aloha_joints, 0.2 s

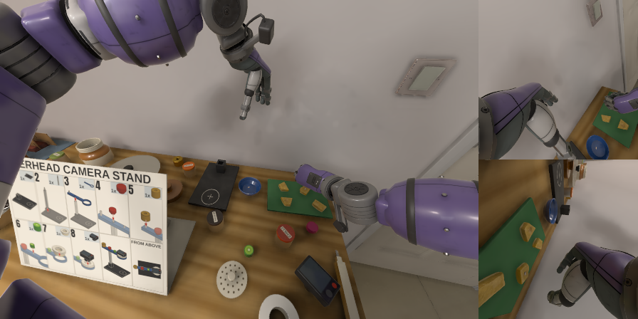R joints 119 37 -122 104 -7 -35 38, 624 -69 899, 84 -17 -52, 19 98 -1, 25, tips 15 19 124, 15 75 125, 6 44 74, -10 40 66. L joints 141 44 -92 98 84 -73 42, 575 129 1135, 0 0 -100, -97 26 0, 96, tips 15 12 123, 21 -106 124, 4 -106 125, -13 -107 122. Torso joints 410. Base. Head 20 40. Camera 173 29 1300, 72 26 -64, 34 -94 0
[2.456, 0.761, -1.613, 1.710, 1.468, -1.270, 0.735, 1.00, 0.015, 0.012, 0.123, 0.021, -0.106, 0.124, 0.004, -0.106, 0.125, -0.013, -0.107, 0.122, 2.078, 0.645, -2.128, 1.822, -0.129, -0.608, 0.666, 0.26, 0.015, 0.019, 0.124, 0.015, 0.075, 0.125, 0.006, 0.044, 0.074, -0.010, 0.040, 0.066, 0.410, 0.000, 0.000, 0.000, 0.349, 0.699]

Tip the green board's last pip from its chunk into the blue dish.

[2.455, 0.762, -1.614, 1.709, 1.468, -1.269, 0.735, 1.00, 0.015, 0.012, 0.123, 0.021, -0.106, 0.124, 0.004, -0.106, 0.125, -0.013, -0.107, 0.122, 2.071, 0.658, -2.132, 1.816, -0.183, -0.589, 0.687, 0.26, 0.015, 0.019, 0.124, 0.015, 0.074, 0.125, 0.006, 0.044, 0.074, -0.010, 0.040, 0.065, 0.410, 0.000, 0.000, 0.000, 0.348, 0.699]
